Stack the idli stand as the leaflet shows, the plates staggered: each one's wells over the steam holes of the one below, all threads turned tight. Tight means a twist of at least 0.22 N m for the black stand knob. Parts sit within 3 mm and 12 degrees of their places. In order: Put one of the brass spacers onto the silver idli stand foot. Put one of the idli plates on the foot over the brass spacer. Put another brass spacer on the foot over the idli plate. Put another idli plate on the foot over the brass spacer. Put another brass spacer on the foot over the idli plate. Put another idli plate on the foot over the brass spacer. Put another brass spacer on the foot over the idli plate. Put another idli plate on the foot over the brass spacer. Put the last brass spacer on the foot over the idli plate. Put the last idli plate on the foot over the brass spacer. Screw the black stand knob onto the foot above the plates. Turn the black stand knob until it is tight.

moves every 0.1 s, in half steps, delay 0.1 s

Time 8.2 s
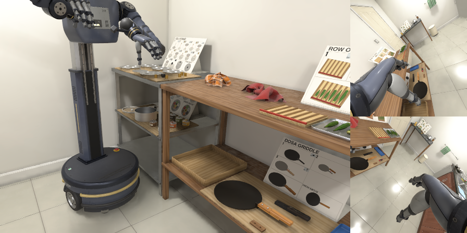C519 R413500502500600500576500435096t515488623i521606624m504606625r487607622l472604602e316437527 L469537549523595480428531562096t515512623i521394624m504394625r487393622l472396602e476531640

B504500500
B505500500
B505500500
B506500500
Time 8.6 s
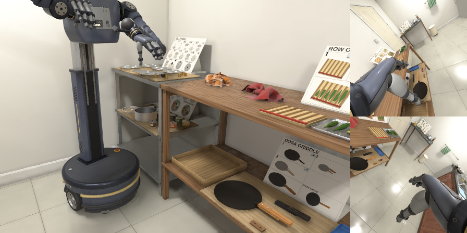C519 R415500500500600500576500435096t515488623i521606624m504606625r487607622l472604602e317437526 L471537547523595480428531562096t515512623i521394624m504394625r487393622l472396602e477531638

L499498502 B507500500
B507500500
B508500500
B509500500
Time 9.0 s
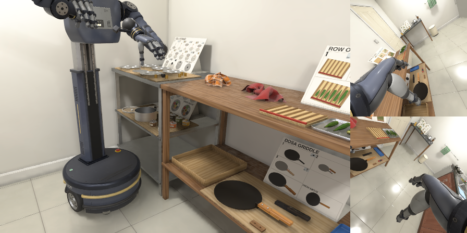C519 R417500499500600500576500435096t515488623i521606624m504606625r487607622l472604602e319437524 L473537545523595480428531562096t515512623i521394624m504394625r487393622l472396602e479531637

B509500500
B509500500
B510500500
B511500500
